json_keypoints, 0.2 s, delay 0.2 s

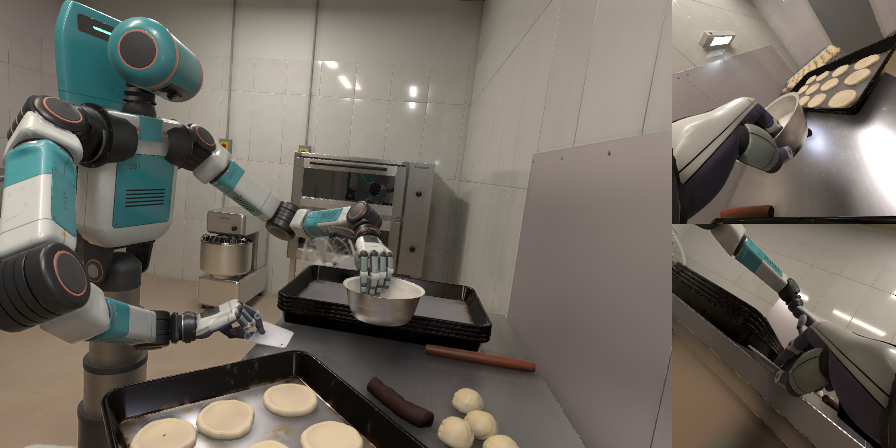R 359 50 13, 63 53 -57, 43 37 82, 0, tips 15 42 121, 23 58 122, 7 57 123, -8 29 66, -17 31 57. L 586 114 138, 17 -35 -92, -41 83 -39, 0, tips 15 -42 121, 21 -57 122, 3 -51 121, -12 -52 119, -27 -65 107. Camera 796 -737 399, -32 94 -14, 94 34 9
{"right": {"points": [283.5, -13.5, 81.1, 354.7, 46.1, 4.4, 363.5, 53.5, 21.0], "thumb": [15.5, 42.1, 121.4], "index": [23.1, 58.0, 121.6], "middle": [7.0, 56.6, 123.1], "ring": [-8.2, 28.6, 66.5], "little": [-16.7, 30.8, 57.3]}, "left": {"points": [565.2, 155.8, 248.9, 581.6, 121.9, 134.5, 589.8, 105.4, 142.3], "thumb": [15.2, -42.2, 121.2], "index": [21.2, -57.3, 121.7], "middle": [3.3, -51.5, 121.5], "ring": [-11.7, -51.7, 118.9], "little": [-27.2, -65.3, 107.3]}}

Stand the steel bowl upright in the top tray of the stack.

{"right": {"points": [292.5, -13.1, 136.5, 361.1, 47.4, 58.3, 370.0, 55.1, 74.5], "thumb": [16.2, 56.2, 115.0], "index": [22.0, 54.2, 120.6], "middle": [5.2, 44.9, 117.7], "ring": [-8.3, 28.3, 63.7], "little": [-16.3, 30.6, 58.3]}, "left": {"points": [564.5, 157.2, 250.2, 581.5, 122.9, 136.1, 589.7, 106.3, 144.0], "thumb": [11.5, -65.4, 109.1], "index": [20.1, -45.4, 117.8], "middle": [4.5, -43.8, 117.1], "ring": [-11.3, -47.0, 117.2], "little": [-27.2, -64.9, 107.2]}}
